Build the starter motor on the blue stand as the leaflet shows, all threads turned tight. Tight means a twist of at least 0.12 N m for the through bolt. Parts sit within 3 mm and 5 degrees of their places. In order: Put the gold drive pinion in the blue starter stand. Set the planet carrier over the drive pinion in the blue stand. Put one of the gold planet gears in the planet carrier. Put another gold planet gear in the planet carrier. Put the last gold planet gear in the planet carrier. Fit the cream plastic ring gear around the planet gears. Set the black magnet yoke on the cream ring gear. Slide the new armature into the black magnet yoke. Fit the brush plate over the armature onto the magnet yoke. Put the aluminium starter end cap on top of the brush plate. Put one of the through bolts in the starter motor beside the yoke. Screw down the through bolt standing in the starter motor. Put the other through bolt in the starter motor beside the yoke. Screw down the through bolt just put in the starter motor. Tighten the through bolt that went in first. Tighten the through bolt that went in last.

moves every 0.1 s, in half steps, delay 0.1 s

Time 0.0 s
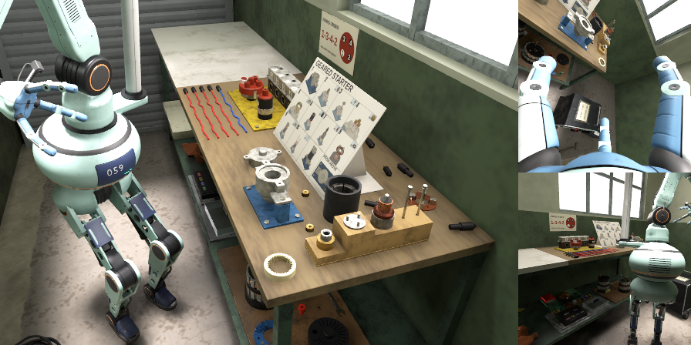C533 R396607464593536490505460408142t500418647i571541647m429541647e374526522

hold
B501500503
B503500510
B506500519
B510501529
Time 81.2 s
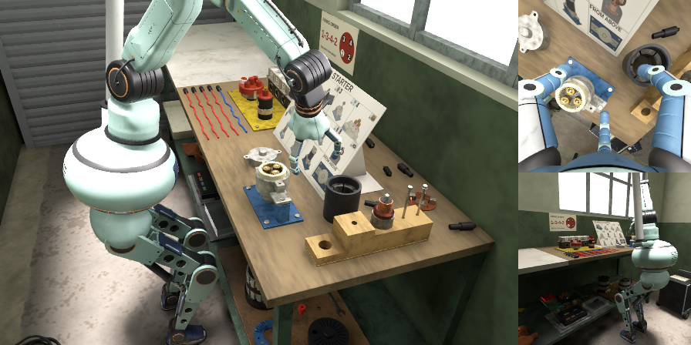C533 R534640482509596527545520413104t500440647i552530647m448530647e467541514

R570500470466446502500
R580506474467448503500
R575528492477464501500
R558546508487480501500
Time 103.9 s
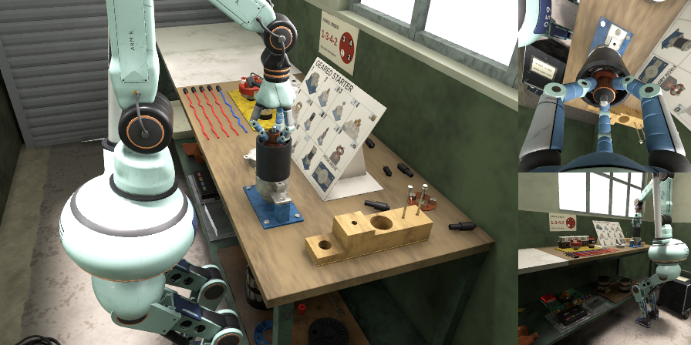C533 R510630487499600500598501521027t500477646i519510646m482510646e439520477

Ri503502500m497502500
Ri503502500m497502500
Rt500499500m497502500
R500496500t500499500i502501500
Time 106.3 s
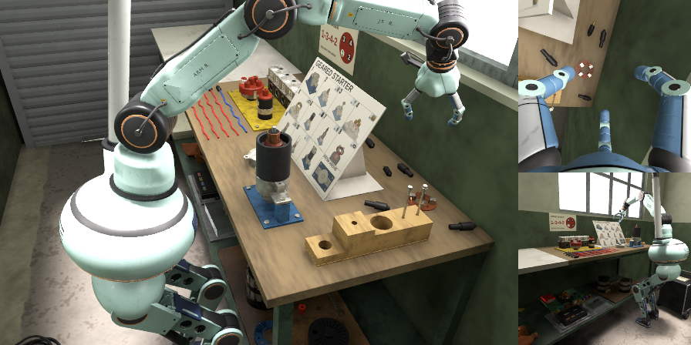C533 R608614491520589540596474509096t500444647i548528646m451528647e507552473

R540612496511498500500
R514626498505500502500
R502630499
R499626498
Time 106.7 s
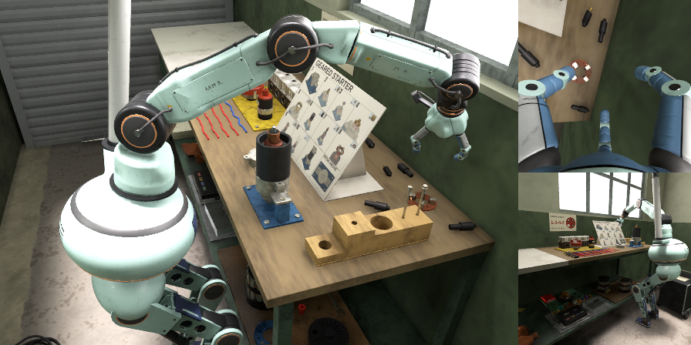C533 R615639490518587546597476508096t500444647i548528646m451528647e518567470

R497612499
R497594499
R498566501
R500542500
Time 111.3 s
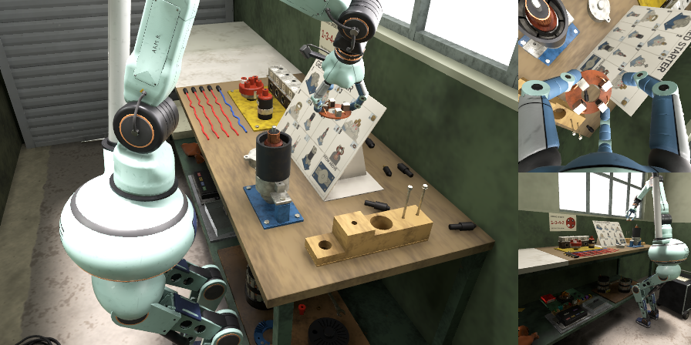C533 R542605491493587549579475556072t500454646i532519645m459525647e467525476

R372502501499480503500
R381512501499482503500
R405528502499488503500
R434542502
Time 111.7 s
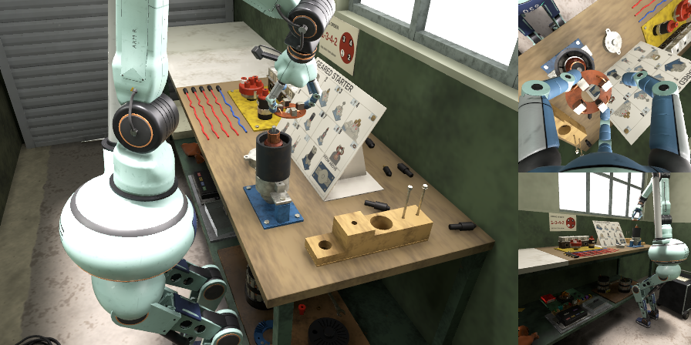C533 R517606491487587547572475565072t500454646i532519645m459525647e447521480

R466540502
R487530501500498500500
R498518501
R500510500
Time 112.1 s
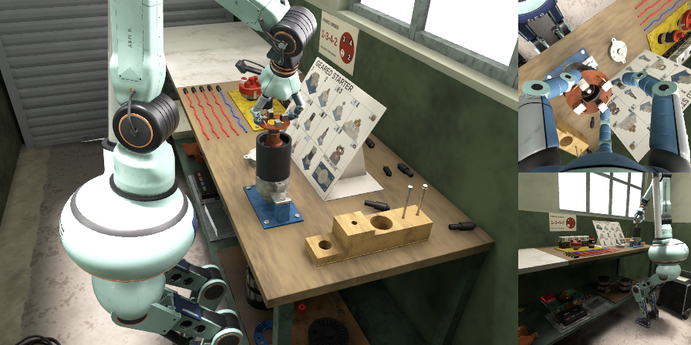C533 R508614491486587547570475567072t500454646i532519645m459525647e442521481

R500504500498500501500
hold
hold
R502504499499498498500
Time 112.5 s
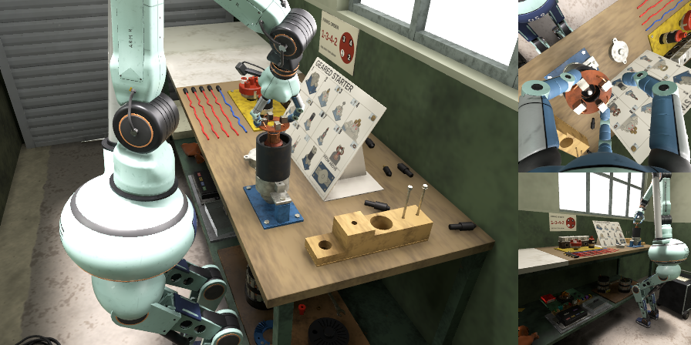C533 R508615491485587546570476567072t500454646i532519645m459525647e443521481

R502510499497498497500
R502512499
R500514500
R500518500
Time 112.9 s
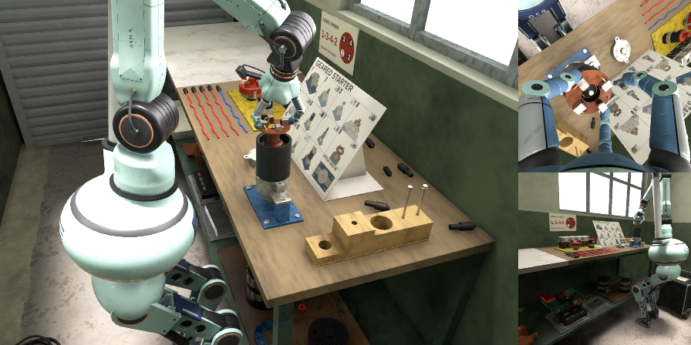C533 R508617491486588545569476568072t500454646i532519645m459525647e443521481

R500522500
R500528500
R500528500
R500522500
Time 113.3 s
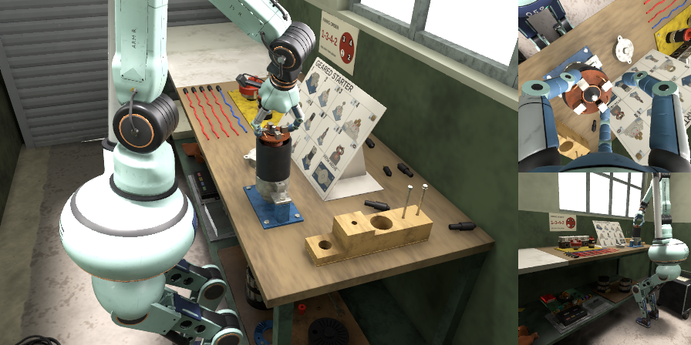C533 R508623491486588545569476568072t500454646i532519645m459525647e446521480

R499516498
hold
R500502500m505491499
hold
hold
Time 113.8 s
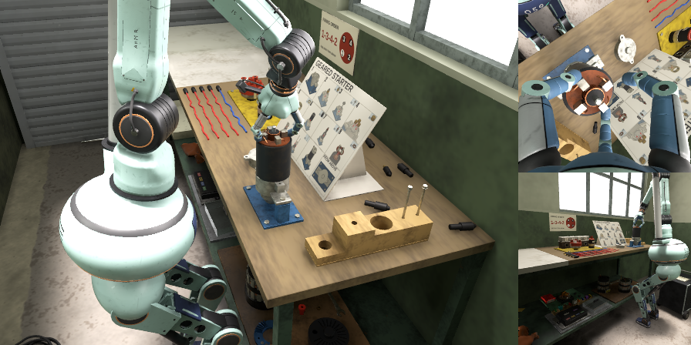C533 R508625491486588545569476568071t500454646i532519645m460525647e448521480

Rt500503500m503495500
R499502503t500501500m501500500
Rt500498500i502501500m498501500
Rt500495500i504502500m496502500
Rt500488500i514508501m490504500
Rt500486500i514508501m488504500
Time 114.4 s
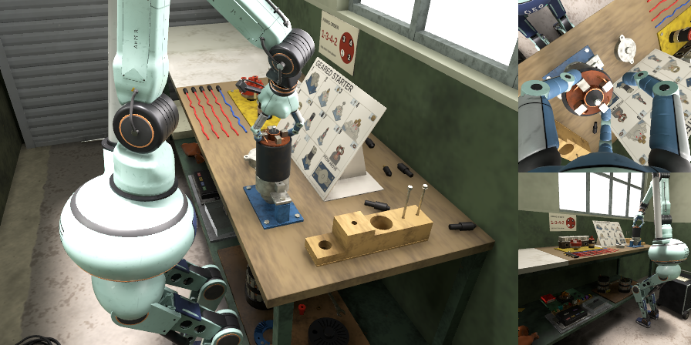C533 R508626491486588545569476568074t500453646i534519645m458527647e448521480

Rt500486500m488504499
R500500500t500497500m497500499
Rt500503500i503502500m503498500
hold
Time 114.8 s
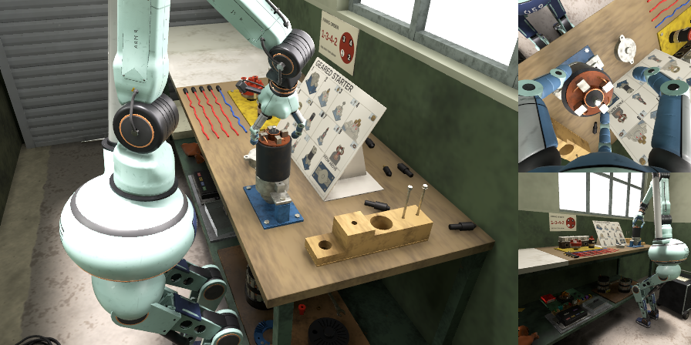C533 R508626491486588545569476568101t500439646i547527647m447531646e448521480

R500496500i501501500
R500476500
R500454504500498500500t500506500i495497500m505497500
R500448520494486496500t500511500i490494500m510494500
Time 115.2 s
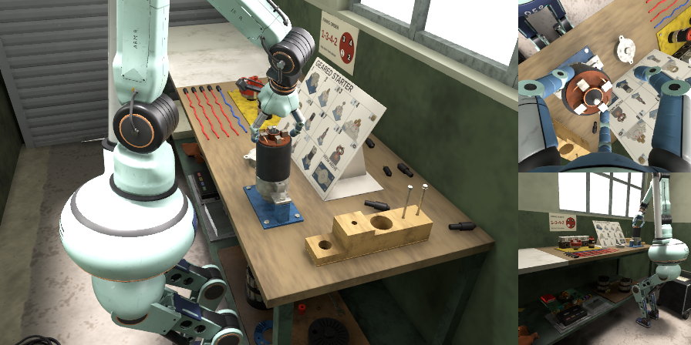C533 R508624491486588545569476568097t500443646i548528647m451529647e446521480

R496456537489472494500i490494500m510494500
R486480543482460495500t500511500i490494500m510494500
R477502543479450496500t500511500i490494500m510494500
R472516536476446495500t500511500i490494500m510494500
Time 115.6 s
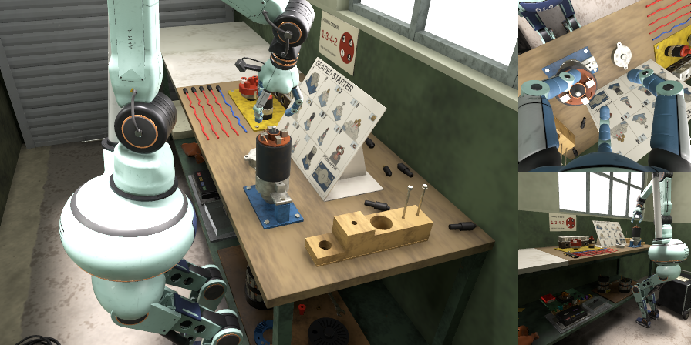C533 R507615496483591537558479579077t500453646i540523647m460523647e440520479

R475520528473446492500t500511500i490495500m510494500
R482520525471444488500t500503500i496498499m504497499
R491518524470442487500t500503500i497498500m504498500
R500512526471442484500t500502500i497498499m503498499
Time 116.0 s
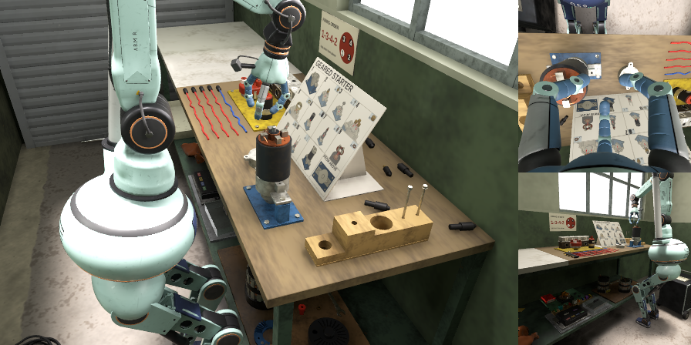C533 R501619503479598505515498599049t500467646i528516647m472516647e441520475

R508508529473442479500t500505499i493496498m507496498
R514504538478442475500t500501500i499499500m502499500
R518500547480442474500t500504499i496498499m505497499
R519496559484442472500t500500501i503502501m498501501
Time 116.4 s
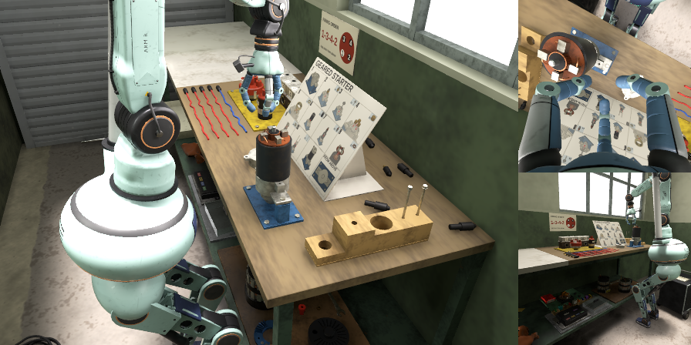C533 R503621509498598479472520594040t500470646i524513645m476514645e445520473

R516492572487442471500
R508490584489440470500m497502501
R497492590493440473500
R482506590490440476500
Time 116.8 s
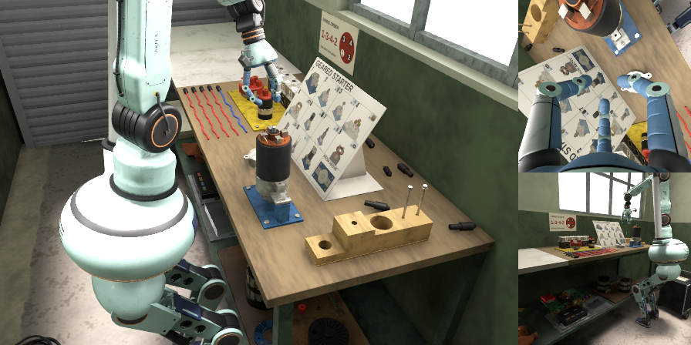C533 R508619524531592474441539570043t500470647i526515646m475514646e449521475

R470528582485440480500
R466566554481450486500
R470600526479464492500
R480618509486480497500
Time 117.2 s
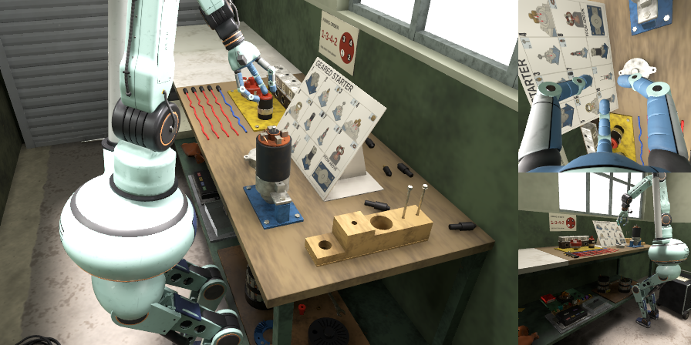C533 R503626541553583483425556535044t500470647i526515646m474515647e454522485

R492622501
R497614497
R498592496
R498566496
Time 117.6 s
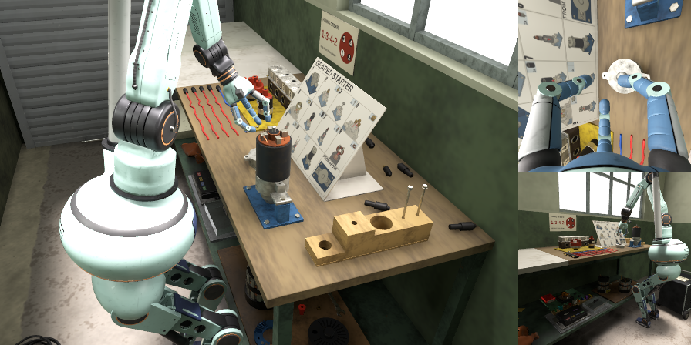C533 R501651543556581482423559525044t500470647i526515646m474515647e460529506

R499540498
R500520500
R500510500
hold
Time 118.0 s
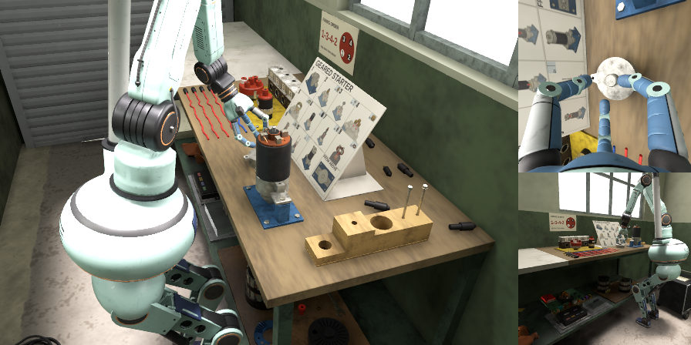C533 R501662543556581482423559525044t500470647i526515646m474515647e463534515

hold
hold
R506512498498500501500
R511524495
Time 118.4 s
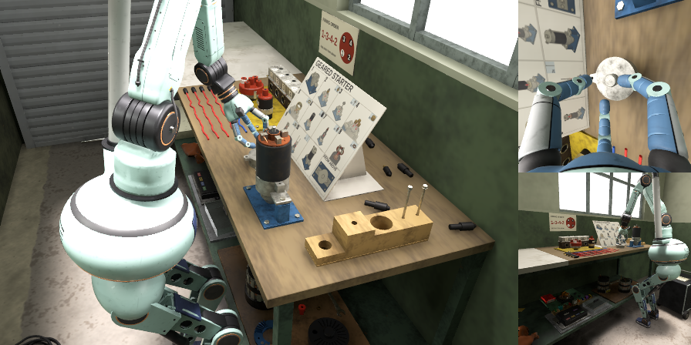C533 R501662543556581482423559525044t500470647i526515646m474515647e463534515

R515532496
R519534494t500506500i496498501m505497500
R517530493t500512500i491495501m510494500
R513520494t500513500i490494500m510494500
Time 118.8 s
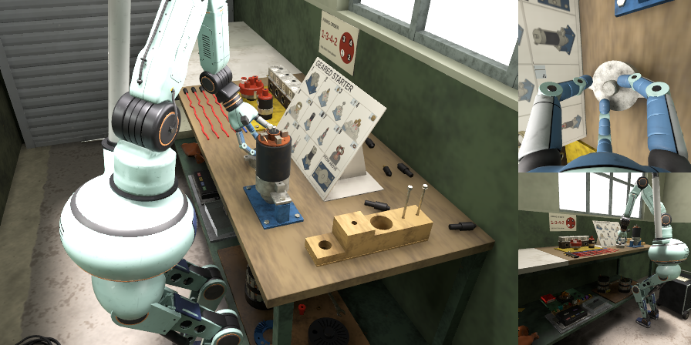C533 R504668542556581482423559524042t500471647i526515646m475515647e467538520

R506510498t500506500i491495500m505497500
Ri499501500m501501500
Rt500502498i495500498m505500498
Rt500505497i492498496m509498496
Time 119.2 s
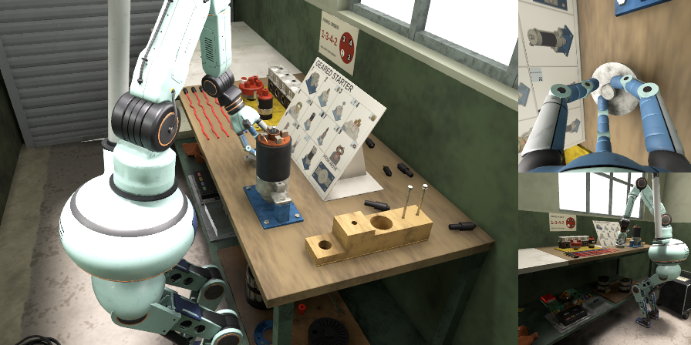C533 R505671541556581482423559525024t500482647i519508647m481508647e468539521

Rt500505497
Rm509498497
Ri492499497
hold
hold
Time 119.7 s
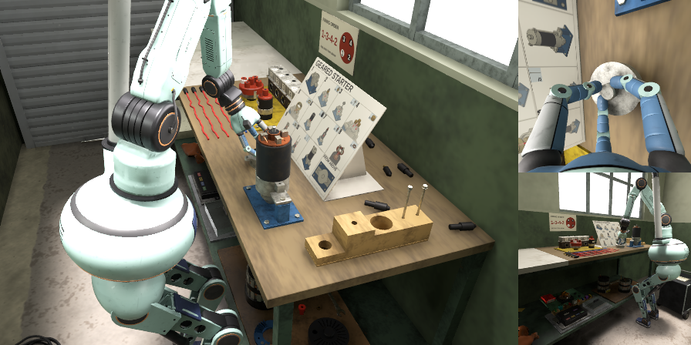C533 R505671541556581482423559525019t500487644i519507646m482507646e468540521

hold
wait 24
R500498500500502500500
R501484497502508499500
R503468497506518499500
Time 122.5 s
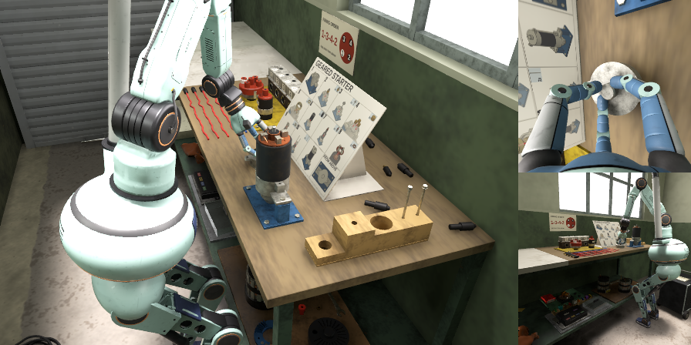C533 R505671541556581482423559525019t500487644i519507646m482506646e468540521

R503462492511534500500
R501466487513550499500
R498470486513558501500
R496470485512562503500
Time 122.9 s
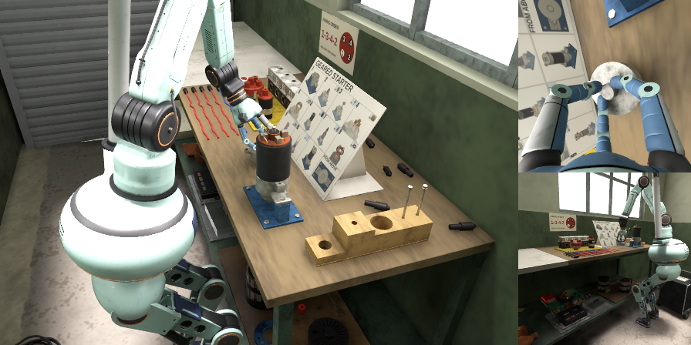C533 R506665539552582476430557543019t500487644i519507646m482507646e467536516

R492470482512564503500
R490472482513566505500
R488472483511566506500
R488472481509566507500
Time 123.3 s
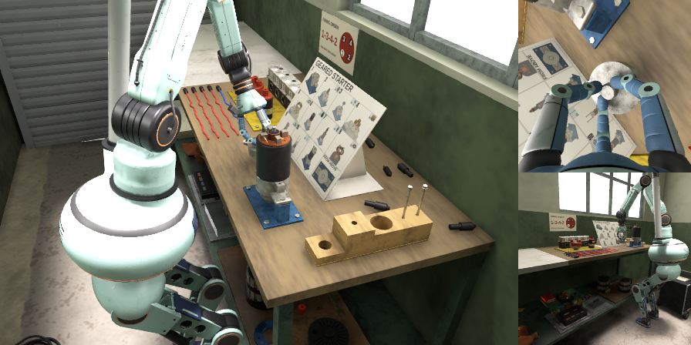C533 R503658534533587463462548579019t500487644i519507646m482507646e467533510

R487472480508566508500
R489472479507564510500
R491468478506566513500
R492466477504566514500
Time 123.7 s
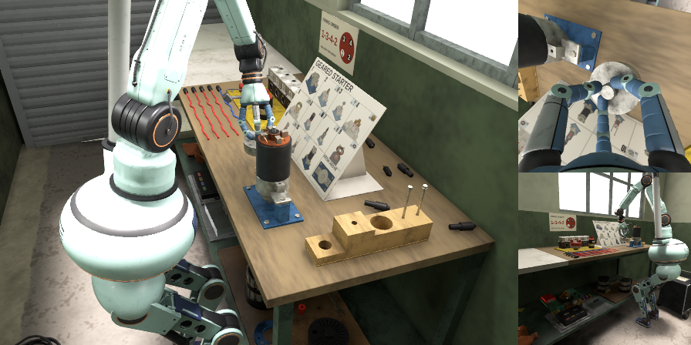C533 R500652530507591458502542591019t500487644i519507646m482507646e468531504

R493466479503564512500
R493466479504564514500
R492462477504564515500
R492460477504564515500
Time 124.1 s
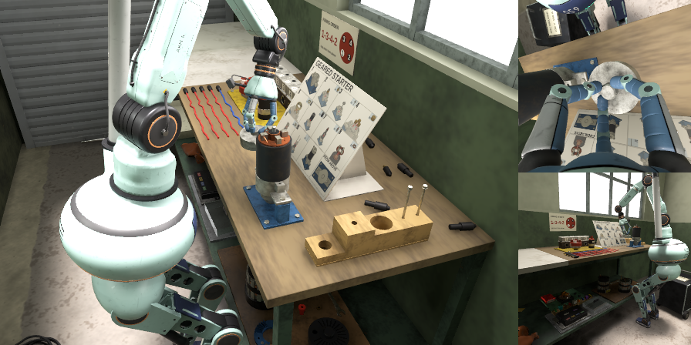C533 R497645526478591465542541581019t500487644i519507646m482507646e470529498

R493460479504564514500
R495458478504566514500
R495460478504564515500
R494460476504564515500
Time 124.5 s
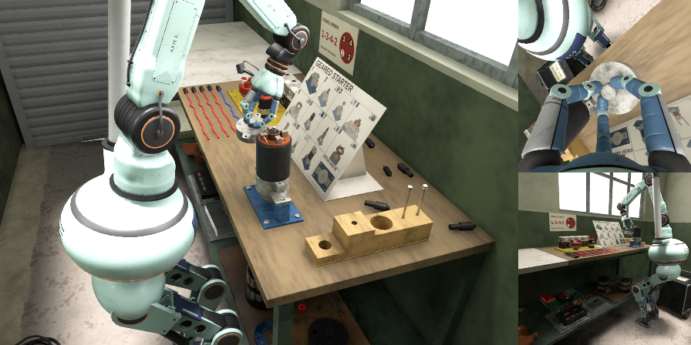C533 R495636522456589486572544554019t500487644i519507646m482507646e468527490

R494458476502564514500
R494460476502564514500
R494462476502564514500
R495462474501564517500
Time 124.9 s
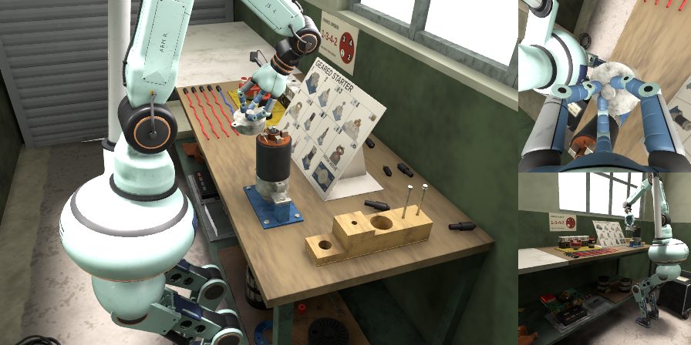C533 R493627517446583513584552516019t500487644i519507646m482507646e462524483

R497462473501564517500
R498462470500562520500
R499462468499560522500
R501462467497560523500
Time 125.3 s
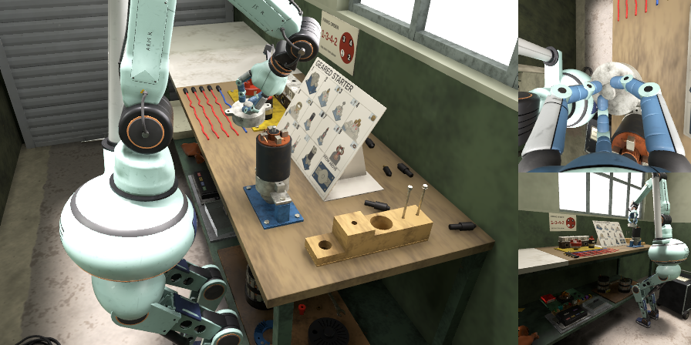C533 R492618512448576540574563477019t500487644i519507646m482507646e454522479

R500464465497560523500
R502464460497560523500
R503466457494562522500
R507468456491562519500
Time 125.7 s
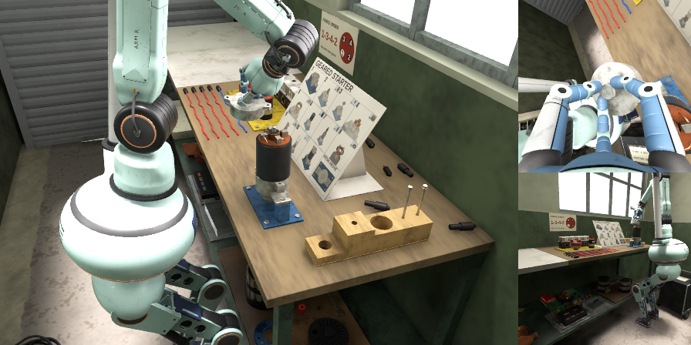C533 R493609505460568561543573447019t500487644i519507646m482507646e446521480

R511474454488562512500
R513482455485560504500
R510490467487544501500
R504496485
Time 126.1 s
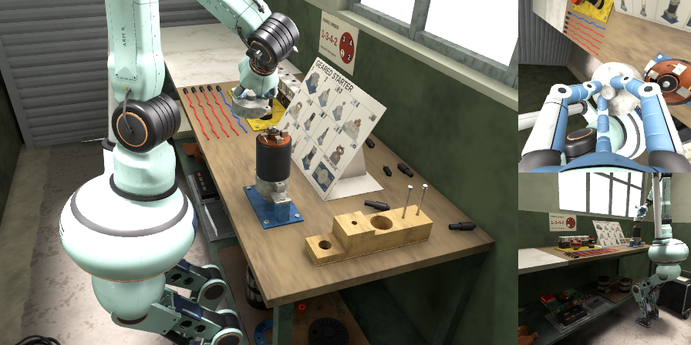C533 R496604495485571569507571429019t500487644i519507646m482507646e436521486

hold
hold
hold
hold
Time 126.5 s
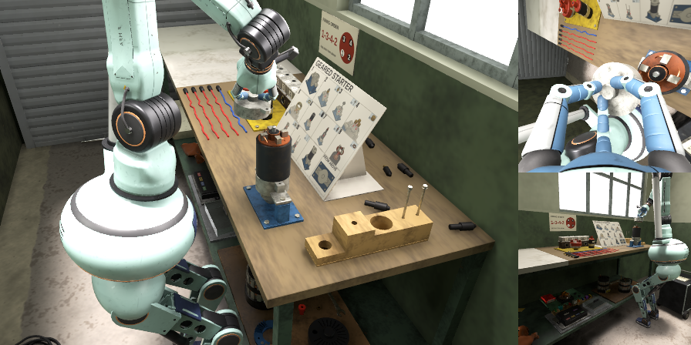C533 R497603493490572568501569427019t500487644i519507646m482507646e434521487

hold
hold
hold
hold
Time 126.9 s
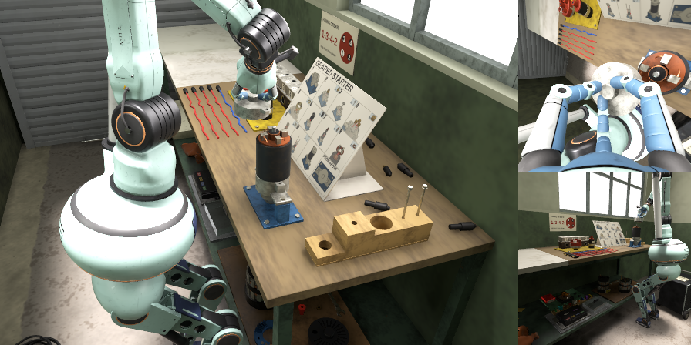C533 R497603493490572568501569427019t500487644i519507646m482507646e434521487

hold
hold
hold
hold
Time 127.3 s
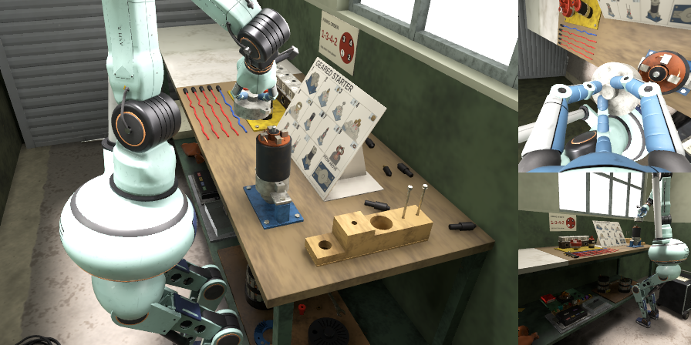C533 R497603493490572568501569427019t500487644i519507646m482507646e434521487

hold
hold
hold
hold
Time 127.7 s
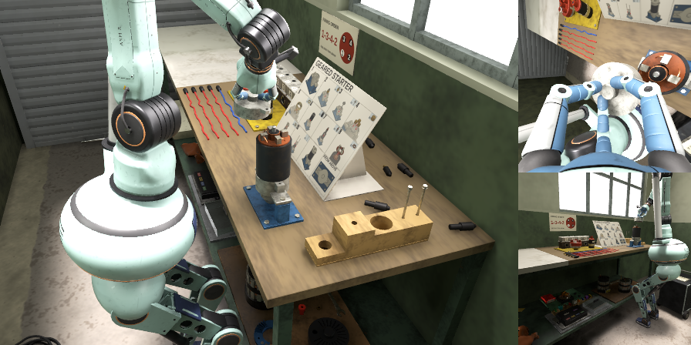C533 R497603493490572568501569427019t500487644i519507646m482507646e434521487

hold
hold
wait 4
R501498502t500499500i493499497m507500497
R499496503t500493502i498502499m502502499
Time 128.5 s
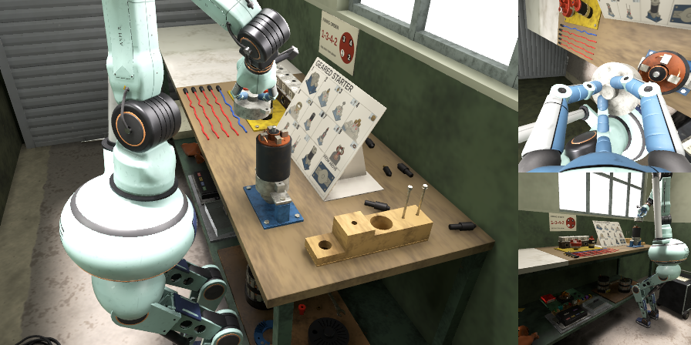C533 R497603493490572568501569427019t500487644i519507646m482507646e434521487

R499496503t500488502i503505500m496506500
R501496502t500487503i505506501m495506501
R501496502i505505501m495505501
Rt500496501i503503501
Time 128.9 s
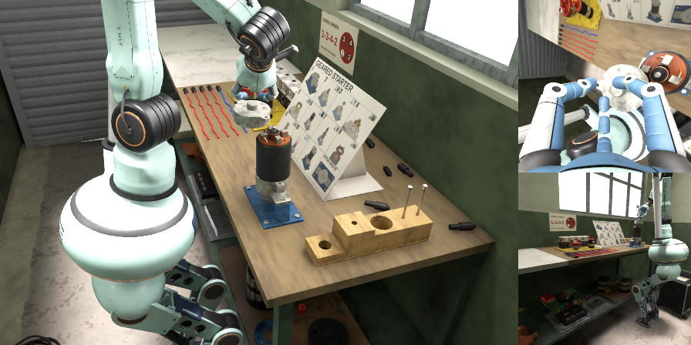C533 R497603494490572568501569427031t500477646i521511646m479512646e433521488

Ri501501500m499501500
hold
hold
hold
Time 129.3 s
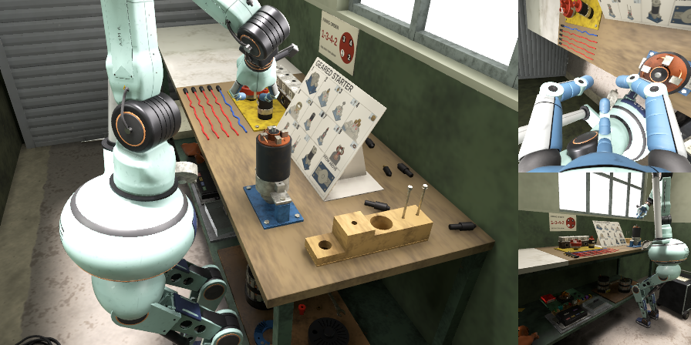C533 R497602494490572568501569427039t500473647i524514647m476514647e433521488

hold
hold
hold
hold
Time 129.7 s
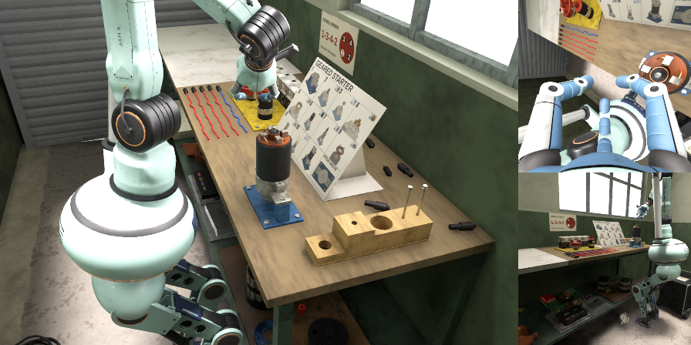C533 R497602494490572568501569427039t500473647i524514646m476514647e433521488

hold
hold
hold
hold
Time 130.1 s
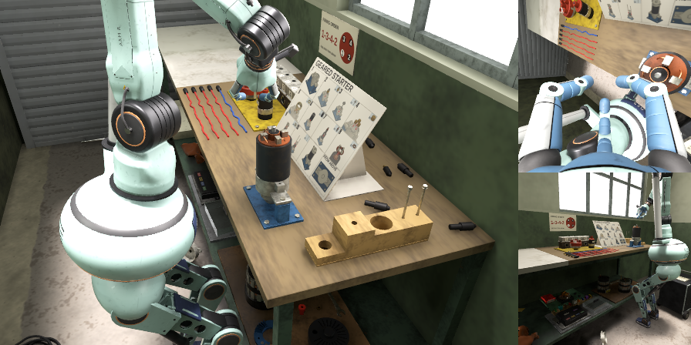C533 R497602494490572568501569427039t500473647i524514646m476514647e433521488

hold
hold
hold
hold
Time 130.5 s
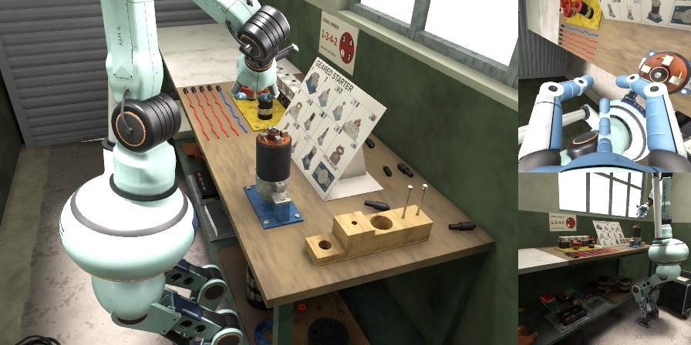C533 R497602494490572568501569427039t500473647i524514646m476514647e433521488

hold
hold
hold
hold
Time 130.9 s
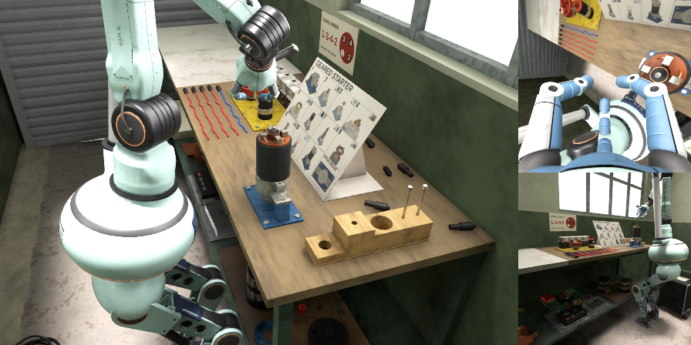C533 R497602494490572568501569427039t500473647i524514646m476514647e433521488

hold
hold
hold
hold
